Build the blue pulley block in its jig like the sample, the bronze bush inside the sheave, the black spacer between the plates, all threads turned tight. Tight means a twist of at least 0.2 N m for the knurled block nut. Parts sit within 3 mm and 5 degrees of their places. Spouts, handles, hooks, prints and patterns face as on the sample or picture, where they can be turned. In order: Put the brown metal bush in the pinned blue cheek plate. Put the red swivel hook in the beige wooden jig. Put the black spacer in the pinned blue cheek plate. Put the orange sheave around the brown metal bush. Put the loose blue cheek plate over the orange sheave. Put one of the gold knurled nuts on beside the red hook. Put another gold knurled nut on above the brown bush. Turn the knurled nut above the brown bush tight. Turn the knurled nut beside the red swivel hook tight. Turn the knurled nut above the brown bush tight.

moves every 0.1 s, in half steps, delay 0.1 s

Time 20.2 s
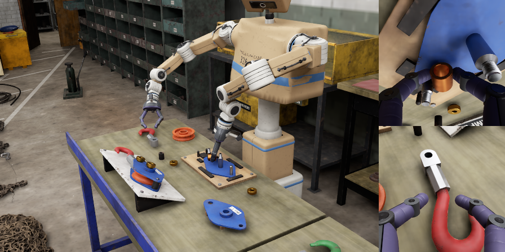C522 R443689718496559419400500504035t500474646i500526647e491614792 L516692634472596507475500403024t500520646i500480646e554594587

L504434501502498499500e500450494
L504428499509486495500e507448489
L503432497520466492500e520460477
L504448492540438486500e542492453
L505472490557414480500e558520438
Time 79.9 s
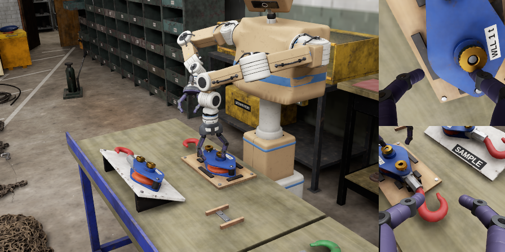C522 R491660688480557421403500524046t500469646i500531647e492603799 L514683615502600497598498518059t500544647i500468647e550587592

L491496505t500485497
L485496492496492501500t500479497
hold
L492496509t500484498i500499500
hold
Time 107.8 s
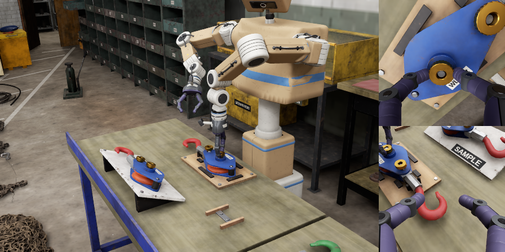C522 R490661689480557420403500524046t500469646i500531647e492603799 L522682621503600499541500591027t500522645i500478646e550574595

hold
L502498499500508500500
hold
hold
Lt500477490i500534483
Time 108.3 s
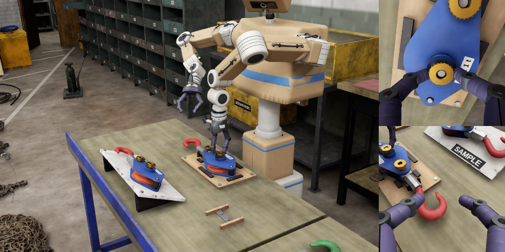C522 R490661689480557420403500524046t500469646i500531647e492603799 L522682621503600499567499574027t500522645i500478646e549572596

L502498499501506502500t500475489i500537481
L502498499503524501500
L500498500502540499500i500537480
L499498503502532499500t500475489
hold
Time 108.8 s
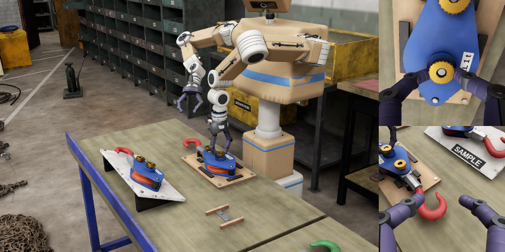C522 R490661689480557420403500524046t500469646i500531647e492603799 L523682621503600499578498563026t500522645i500479646e549572596

hold
hold
L503498501500500500500
hold
hold
hold
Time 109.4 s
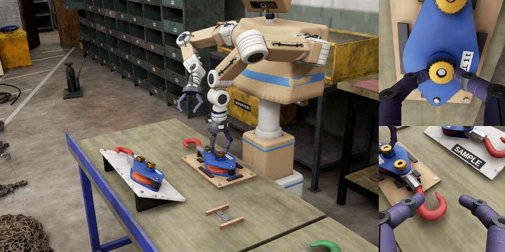C522 R490661689480557420403500524046t500469646i500531647e492603799 L523682621503600499578498562026t500522645i500479646e549572597

L502498499500500500500
hold
hold
hold
L502498499500500500500
hold
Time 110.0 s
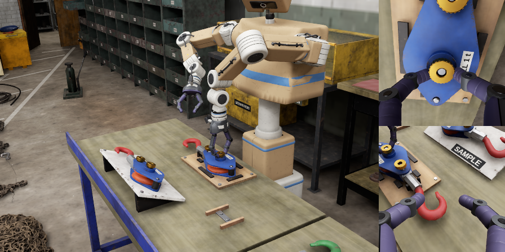C522 R490661689480557420403500524046t500469646i500531647e492603799 L523682621504600499578498563026t500522645i500479646e549572597

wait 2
Lt500479492i500530487
Lt500492497i500512496
Lt500501500i500499500
Lt500503500i500497500
Lt500504500i500496500
Lt500506500i500494500
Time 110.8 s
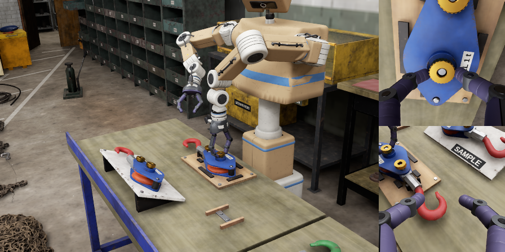C522 R490661689480557420403500524046t500469646i500531647e492603799 L522682621504600499577498563032t500525646i500476646e549572597

Li500494500
Li500496500
L504498499501498502500
L503498501499468504500
L499496504499424503500
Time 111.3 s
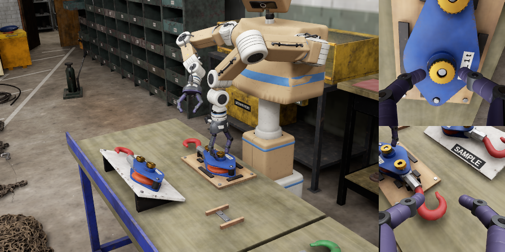C522 R490661689480557420403500524046t500469646i500531647e492603799 L522682621503600499576498565043t500530646i500471646e549572596

L500496506498392501500
L503498501496384501500
L504498499496382501500
L502498499496384501500
L502498499496384501500
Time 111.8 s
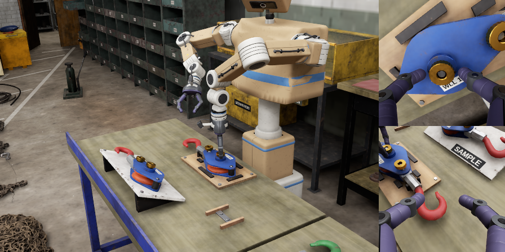C522 R490661689480557420403500524046t500469646i500531647e491603799 L522682621503600499493501600043t500530646i500471646e550577593

L504498501496384501500
L504498499496382501500
L504498499496382501500e502516493
L502498499496382501500
L502498499497382503500
